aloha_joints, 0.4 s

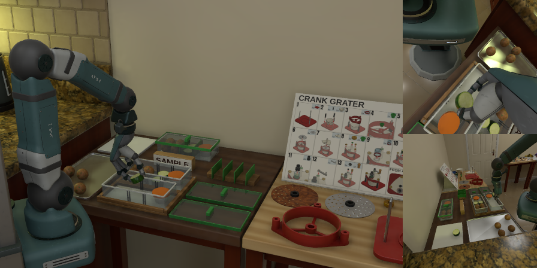R joints -30 -7 134 54 -100, 331 118 97, 40 -45 -80, -52 61 -60, 22, tips 15 22 124, 15 72 125, 6 45 64. Torso joints 487. Base. Camera -136 -1217 797, 43 82 -38, 89 -46 -1
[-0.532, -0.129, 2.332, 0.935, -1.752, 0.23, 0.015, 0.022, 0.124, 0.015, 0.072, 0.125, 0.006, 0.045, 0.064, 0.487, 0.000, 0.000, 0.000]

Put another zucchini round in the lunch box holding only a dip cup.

[-0.533, -0.071, 2.377, 0.833, -1.750, 0.07, 0.015, 0.027, 0.123, 0.016, 0.067, 0.125, 0.006, 0.045, 0.064, 0.487, 0.000, 0.000, 0.000]
